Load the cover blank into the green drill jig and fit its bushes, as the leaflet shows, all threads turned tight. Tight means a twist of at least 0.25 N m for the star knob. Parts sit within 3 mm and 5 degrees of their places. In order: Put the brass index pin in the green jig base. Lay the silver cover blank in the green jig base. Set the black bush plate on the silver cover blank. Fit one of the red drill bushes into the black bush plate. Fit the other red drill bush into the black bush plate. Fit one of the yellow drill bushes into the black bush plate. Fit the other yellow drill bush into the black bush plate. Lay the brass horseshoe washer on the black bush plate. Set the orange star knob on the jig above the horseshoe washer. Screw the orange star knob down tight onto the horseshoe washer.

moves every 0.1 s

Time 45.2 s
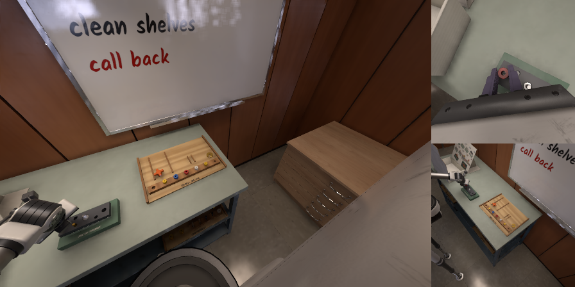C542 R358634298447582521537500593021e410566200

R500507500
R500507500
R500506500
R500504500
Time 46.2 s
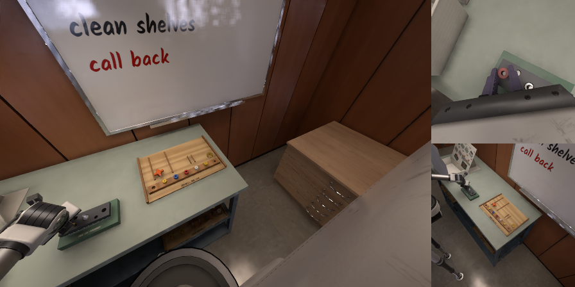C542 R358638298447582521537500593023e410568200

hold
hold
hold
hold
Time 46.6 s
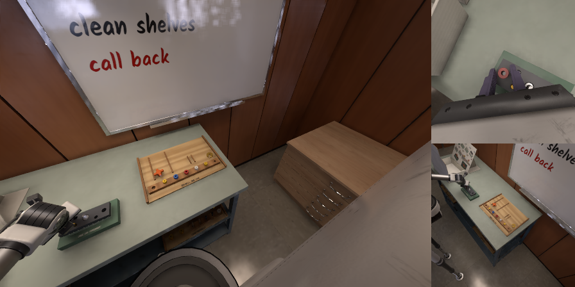C542 R358638298447582521537500593029e410568200

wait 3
R500495500
R501489501500500500505
R502485502
R507485504500502500500
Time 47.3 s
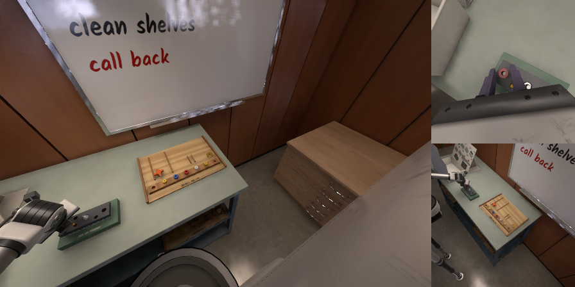C542 R359634299447582521537500593029e410566200

R521491513500505500500
R535496524500509500500e496495508
R549499534500512500500e492497515
R557500538500514500500e490498519
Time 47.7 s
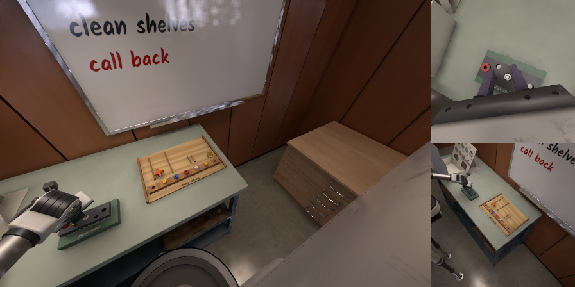C542 R372631307449582527548500588034e409564203

R562501540500515500500e487502525
R562501540500515500500e486501532
R562500541500515499500
R562500540500515499500
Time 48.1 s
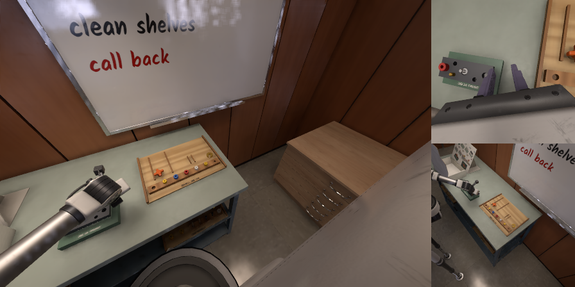C542 R395632322455582536564501577034e403564216

R562500540500516500500
R562501540500516500500e488504551
R562501540500515499500e491503556
R562500539500515499500e496504560
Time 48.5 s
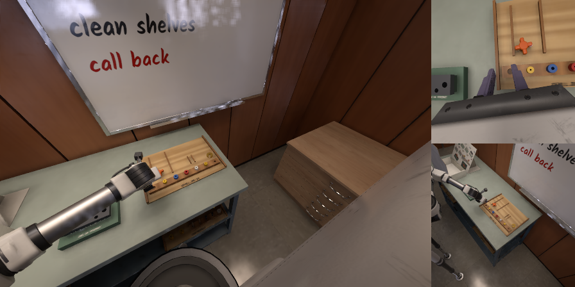C542 R424632341466582546581500559034e399567238

R561500539500515500500e499505561
R559501538500515500500e503505560
R553504534500513500500e507507556
R545509528500511500500e507510545
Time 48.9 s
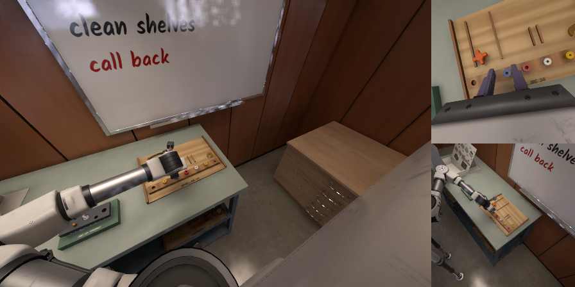C542 R449633357476582552591501541034e400569263

R532513519501508500500e508511533
R519515512501505500500
R509511506
R503507502500501499500
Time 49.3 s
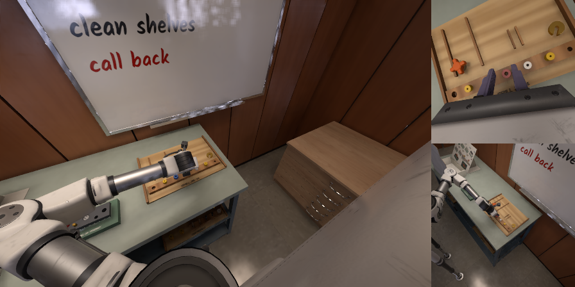C542 R459638363480582554594501533034e402573274

hold
hold
hold
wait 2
R501503500
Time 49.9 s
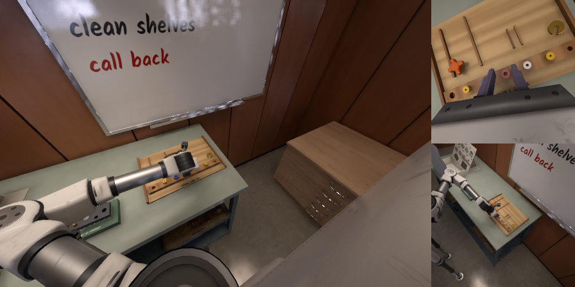C542 R459639363481582554594500533034e402574273

R501506500
R501510500
R501511499
R501510499
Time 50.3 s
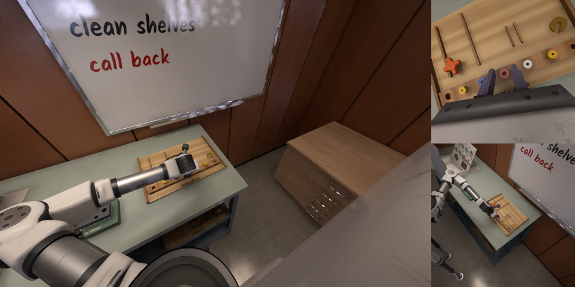C542 R459643363481582554594500533034e402576274

R500508500
R500506500
R500504500
R500502500
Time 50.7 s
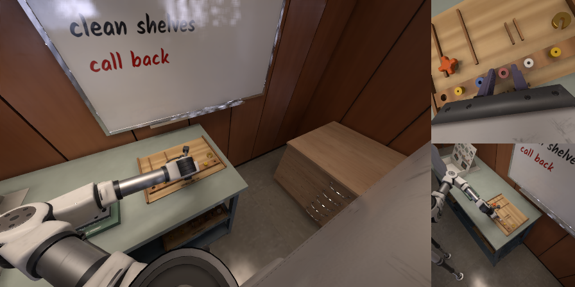C542 R459645363481582554594500533034e403578274

R500501500
hold
R500500500500500500465
hold
hold
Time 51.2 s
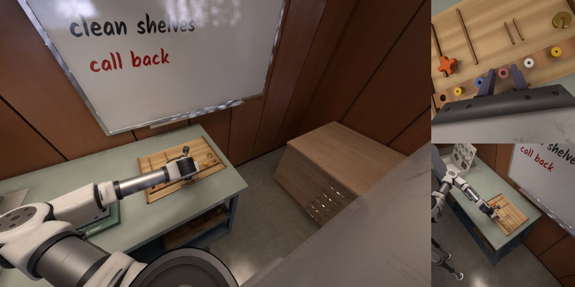C542 R459645363481582554594500533034e403578274

hold
hold
hold
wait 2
R500492500
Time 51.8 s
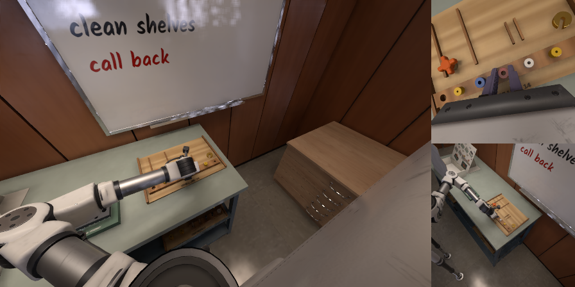C542 R459645363481582554594500533021e403578274

R500482500
R498469499500499500500e499478497
R494459496500498500500
R481460487500494500500
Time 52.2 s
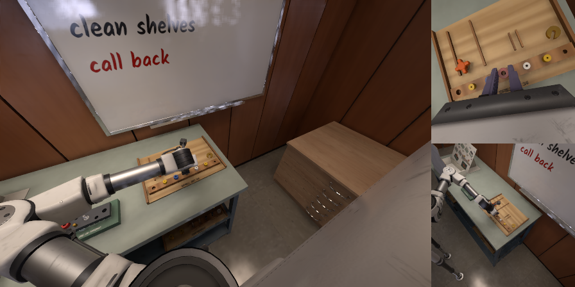C542 R458634362480582554594500534021e402570272

R466469477500490500500
R451483468500486500500
R442493462500483500500
R437499459500481501500e497494438
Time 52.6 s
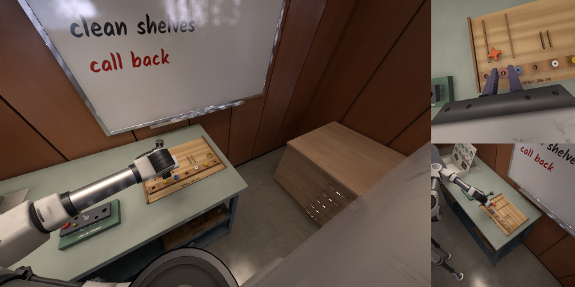C542 R436625347469582549584499554021e399565252

R437500457499481501500
R438500457499481500500
R438499458500481500500
R438500458500482500500
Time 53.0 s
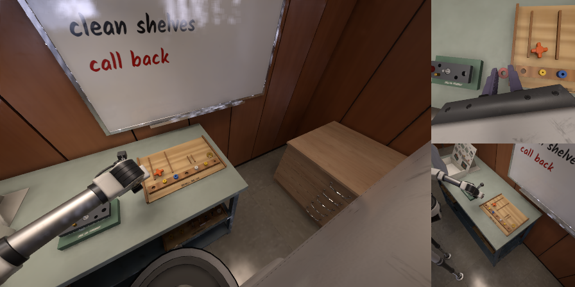C542 R413624332458582539569500573021e400564227

R440501459500482501500e513496456
R447504463500484501500
R455508469500486500500
R468513477500490500500
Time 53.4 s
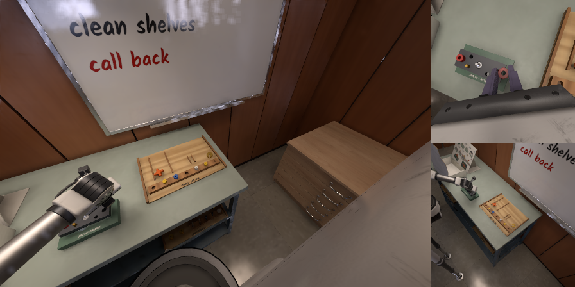C542 R388627315450582528548500588021e405564211

R480515486499494500500
R491511494
R497506498500499500500
hold
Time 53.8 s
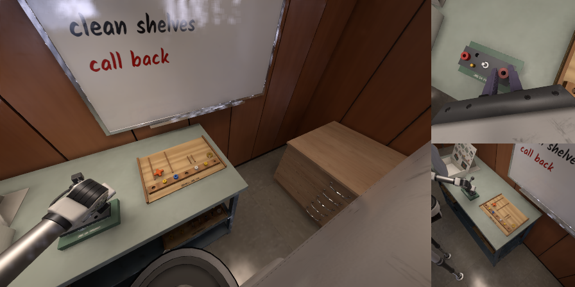C542 R385631312449582526545500589021e406567209

R500501500
hold
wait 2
R501502500
R501505500
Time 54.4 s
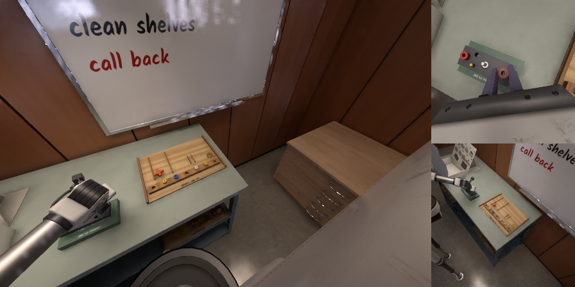C542 R385632312449582526545500589021e406567209

R501506500
R500505500
R500505500
R500505500
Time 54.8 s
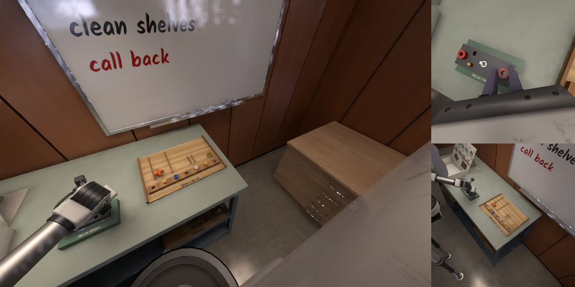C542 R385634312449582526545500589021e406568209

R500506500
R500507500
R500507500
R500506500
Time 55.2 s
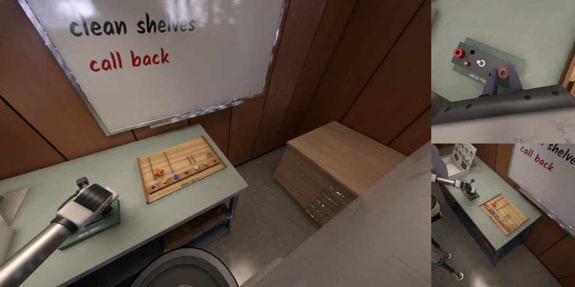C542 R385637312449582526545500589021e406570209

R500504500
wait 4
R500501500500500500510
R500501500500500500508
hold
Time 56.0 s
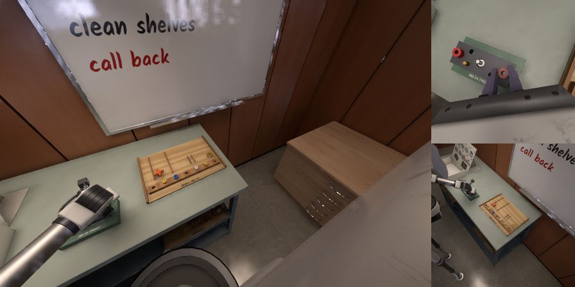C542 R385638312449582526545500589021e405571209

hold
R500500500
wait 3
R500496500
R500491500
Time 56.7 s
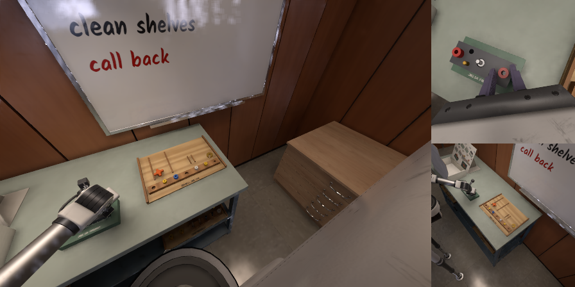C542 R385637312449582526545500589029e406571209

R501487501
R503486503500501500500
R513491510500506500500
R525496519500511500500e495495511
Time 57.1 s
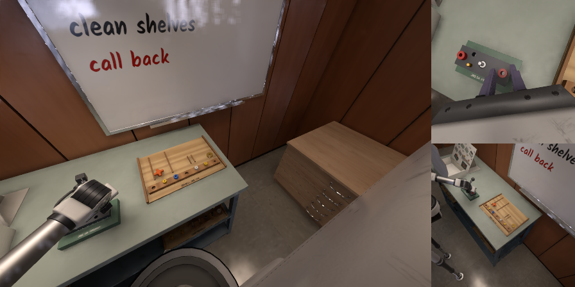C542 R387632314450582527548500588029e405568210

R538499530500517500500e492497518
R548500537500522500500e490499526
R554501540500524500500e490501533
R556500541500525500500e490501537
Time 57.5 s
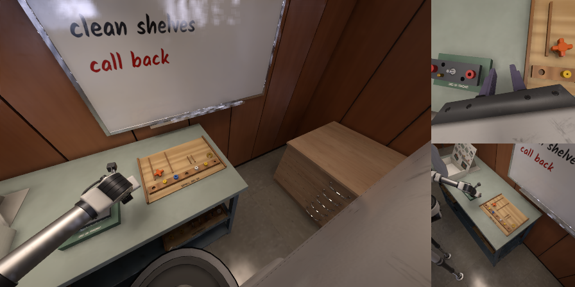C542 R406632328459582540571500570029e402568220

R554501540500524500500e490502537
R552501538500523500500e492502539
R545506532500520499500e494505534
R536510526500516499500e496508529
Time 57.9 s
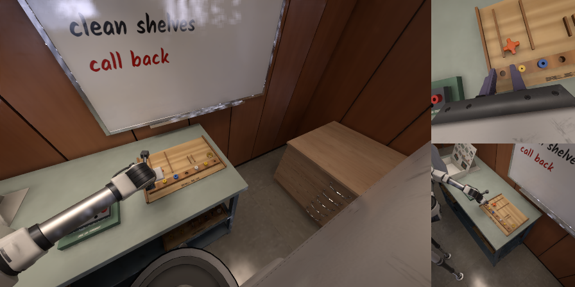C542 R427633344474582551590501544029e398568237

R524512517501511500500e498510520
R514513510501506500500e499509513
R506509505500503500500e499505506
hold
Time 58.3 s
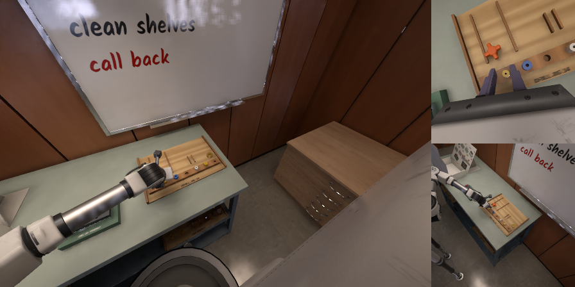C542 R435638349480582554594501533029e398572243

R501501500
hold
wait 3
R500504500
R500508499500499500500
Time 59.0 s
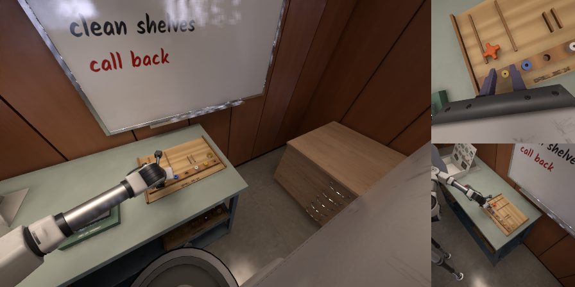C542 R435639349480582554594501533029e398572244

R500511499
R500511500
R500511500
R501510500
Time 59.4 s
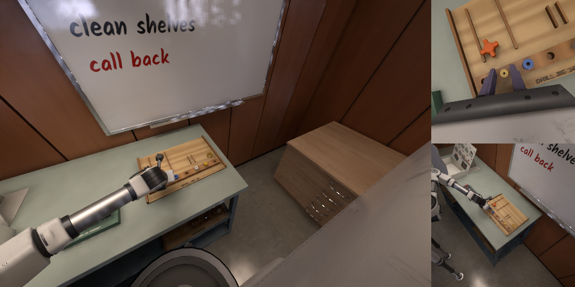C542 R435644349480582554594501534029e398576244

R500507500
R500504500
hold
hold
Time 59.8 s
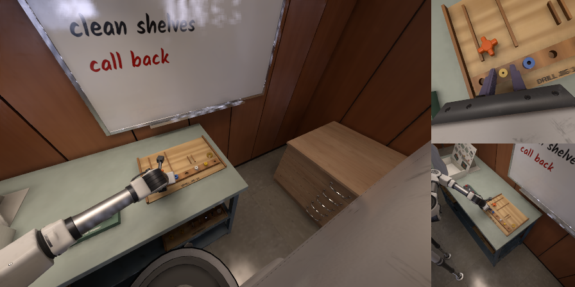C542 R435646349480582554594501534029e398578244

R500500500500500499470
hold
hold
hold
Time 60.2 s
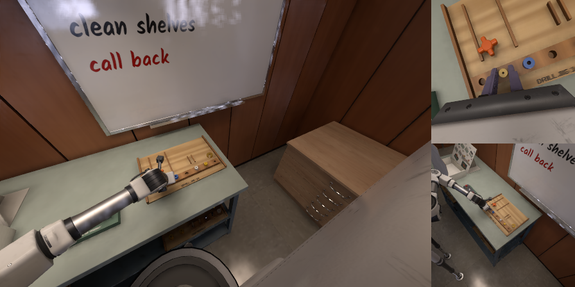C542 R435646349481582554594500534018e398578244

hold
hold
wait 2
R500493500
R499483500
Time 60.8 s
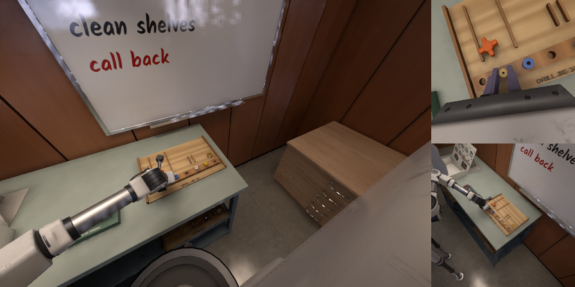C542 R435644349481582554594500534017e398577244

R498469499
R495460497e501470489
R483461489500502500500e504469473
R468469480500504500500e508473454
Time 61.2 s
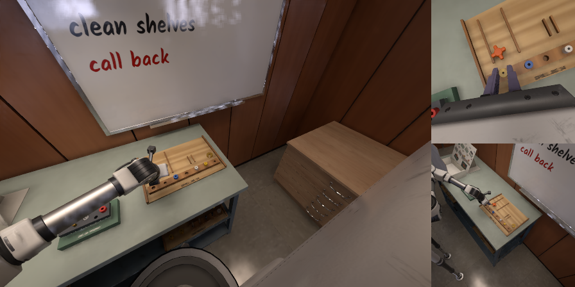C542 R430629346481582554595500532017e398566238

R453481472500506500500e512482439
R443492467501507500500e517491436
R439498464501507500500
R439501462500506500500
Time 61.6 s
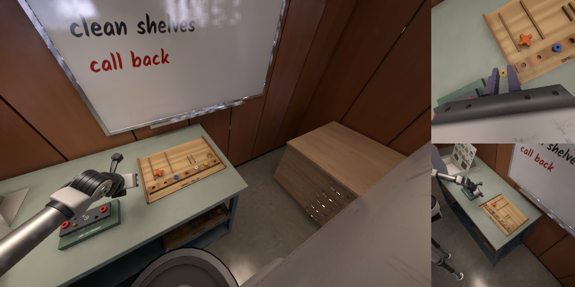C542 R407626332487582556597500523017e405561213

R439501462500507500500
R439500463500507501500
R439500464500507501500e513518473
R442501465499507501500e508523483
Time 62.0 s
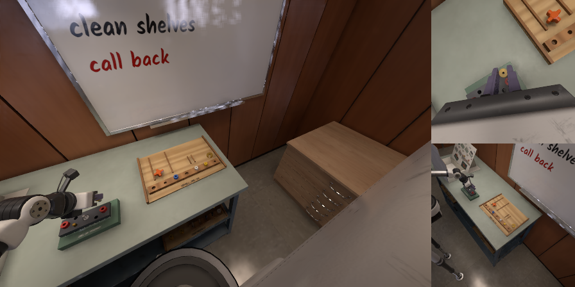C542 R381625316492582557599500514017e412565198

R448505468500507500500
R457508473500505500500
R469513481500504501500
R481515489
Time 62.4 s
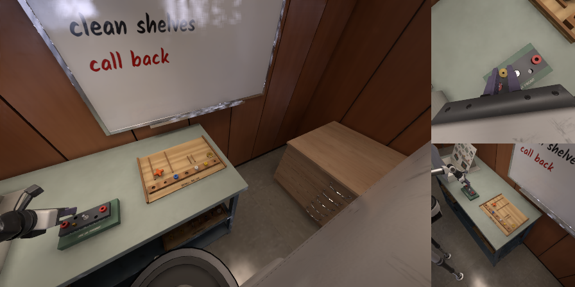C542 R365629306496582558600500506017e413574195

R491512495
R497506498499500500500
hold
hold
hold
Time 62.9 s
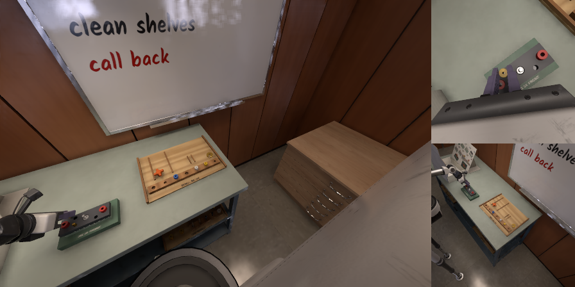C542 R363631305496582557600500506017e413576195

R500500500
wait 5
R501503501
R501505501
R501506501
R500505500
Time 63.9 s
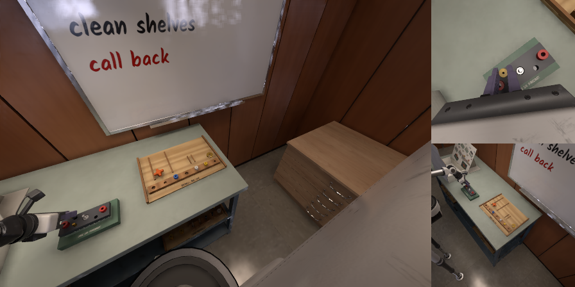C542 R364633306496582557600500506017e413577195

R500505500
R500505500
R500506500
R500507500
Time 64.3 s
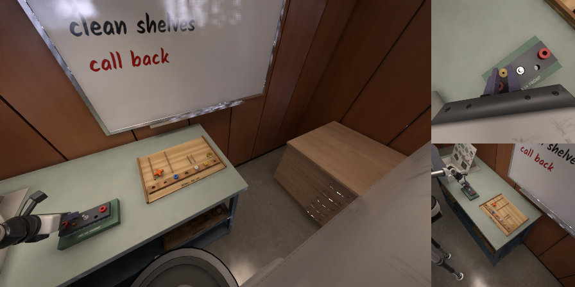C542 R364635306496582557600500506017e413578196

R500506500
R500505500
R500504500
hold
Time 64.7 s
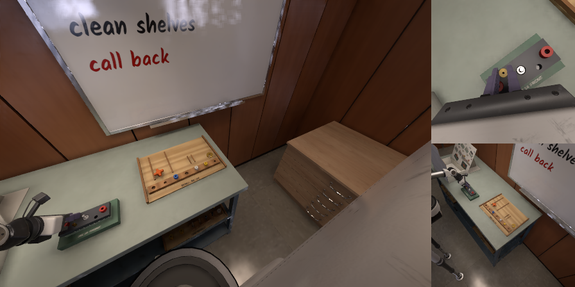C542 R364638306496582557600500506017e413579196

R500501500
hold
hold
R500501500500500500510
R500501500500500500508
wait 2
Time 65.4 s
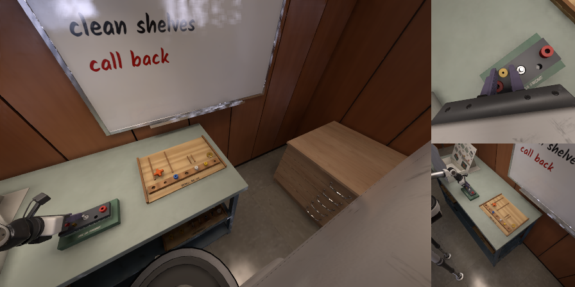C542 R364638306496582557600500506025e413579196

hold
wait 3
R500494500
R500489500500500500505
R502485501
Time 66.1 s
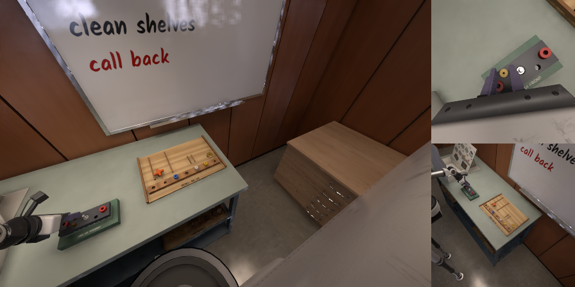C542 R364635306496582557600500506025e413578196

R506485503
R518490511
R532496519500501500500
R546500528
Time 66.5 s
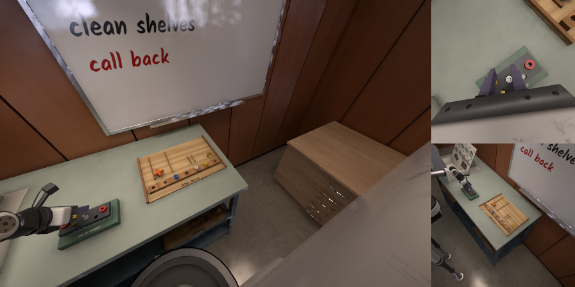C542 R373631311497582557600500505030e413574196

R554500533500501500500
R559500535
R560500535500501500500
R560500535
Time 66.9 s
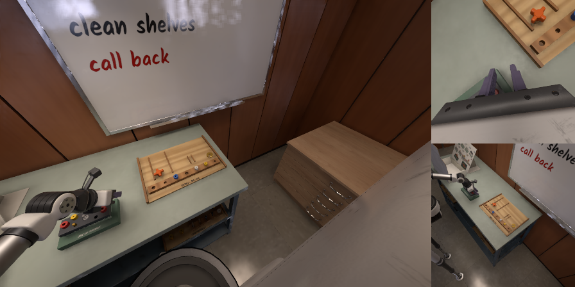C542 R398632326497582557600501504030e409567203

R560500535500502499500e484496532
R560500535
R560500535
R560500535500501500500
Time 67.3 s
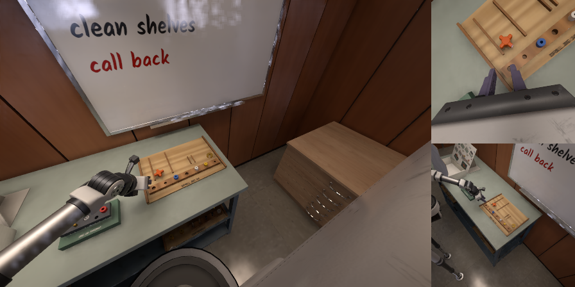C542 R423633341498582557600500503030e402567219

R559500535
R559500535501501500500
R560500535501501500500e494509567
R559499536500501500500e500505572
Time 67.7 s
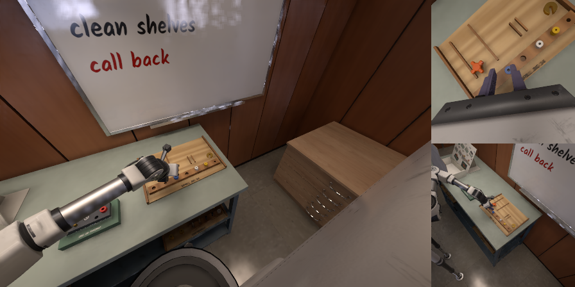C542 R445633354499582557600500501030e398571244

R559500536500501500500
R558500535500501500500
R556501532
R549505529500501500500
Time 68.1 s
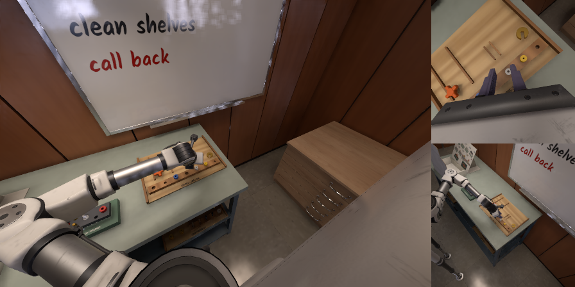C542 R472632370500582557600500500030e403574275

R541510524
R528513516501501500500e515509531
R517514509e510507518
R507511504
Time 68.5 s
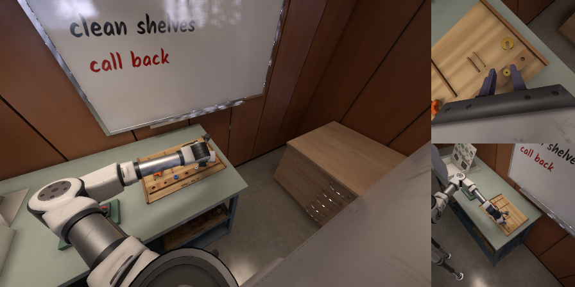C542 R483638376500582558600500499030e409578290

R503506502
hold
hold
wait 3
R500503500
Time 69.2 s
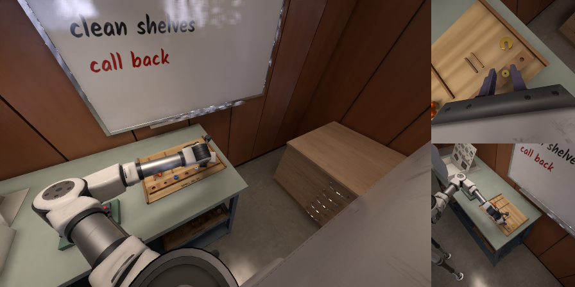C542 R483639376500582558600500499030e410579291

R500507500
R501510500
R501511500
R501510500
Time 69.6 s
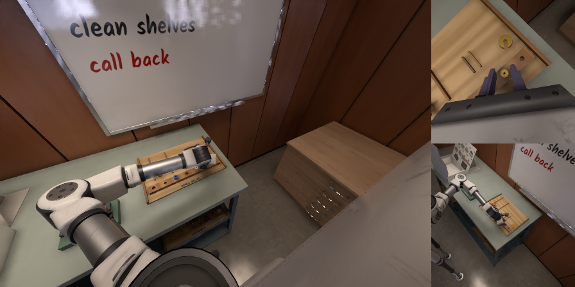C542 R484643376500582558600500499030e410582291

R500509500
R500506500
R500504500
hold
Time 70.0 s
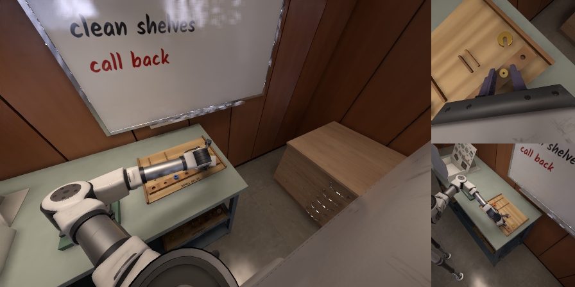C542 R483646376500582558600500499030e410583291

hold
R500500500499500500469
hold
R500500500500500500500
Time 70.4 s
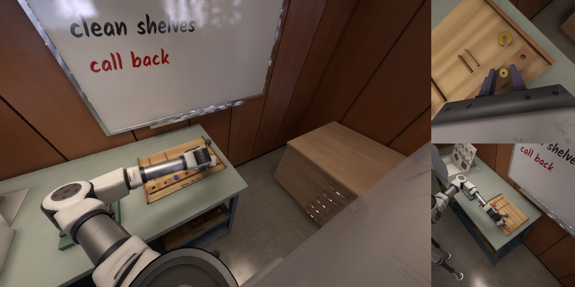C542 R484646376500582557600500499030e411583291

hold
hold
hold
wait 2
R500494500
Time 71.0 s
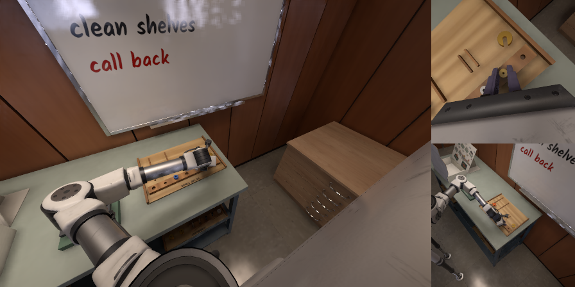C542 R484646376500582557600500499017e411583291

R500485500
R499471500500499500500
R496462498500498500500
R485461491500492500500e494475490
